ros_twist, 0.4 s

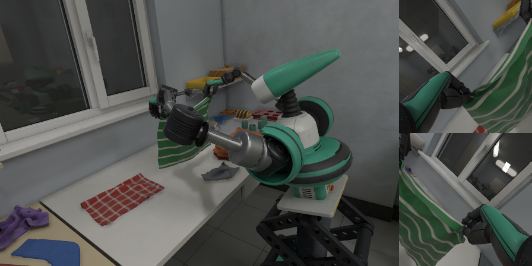R 646 -243 1133, 36 16 -92, 84 38 40, 0, tips 14 51 120, 23 58 126, 4 51 124, -13 49 121, -28 51 109. L 651 125 1132, 37 -16 -91, -83 39 -40, 0, tips 15 -45 125, 24 -53 126, 2 -47 126, -13 -47 122, -28 -49 110. Base. Camera -211 880 1442, 60 -72 -35, -78 -62 -9

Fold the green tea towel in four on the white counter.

right_twist: {linear: {x: 0.056, y: -0.003, z: -0.058}, angular: {x: 0.05, y: -0.10, z: -0.05}}
right_gripper: {position: 0.000}
right_thumb: {thumb_x: 0.000, thumb_y: 0.000, thumb_z: 0.000}
right_index: {index_x: 0.000, index_y: 0.000, index_z: 0.000}
right_middle: {middle_x: 0.000, middle_y: 0.000, middle_z: 0.000}
right_ring: {ring_x: 0.000, ring_y: 0.000, ring_z: 0.000}
right_little: {little_x: 0.000, little_y: 0.000, little_z: 0.000}
left_twist: {linear: {x: 0.056, y: -0.003, z: -0.059}, angular: {x: -0.04, y: -0.09, z: -0.02}}
left_gripper: {position: 0.000}
left_thumb: {thumb_x: 0.000, thumb_y: 0.000, thumb_z: 0.000}
left_index: {index_x: 0.000, index_y: 0.000, index_z: 0.000}
left_middle: {middle_x: 0.000, middle_y: 0.000, middle_z: 0.000}
left_ring: {ring_x: 0.000, ring_y: 0.000, ring_z: 0.000}
left_little: {little_x: 0.000, little_y: 0.000, little_z: 0.000}
cmd_vel: {linear: {x: 0.000, y: 0.000}, angular: {z: 0.000}}
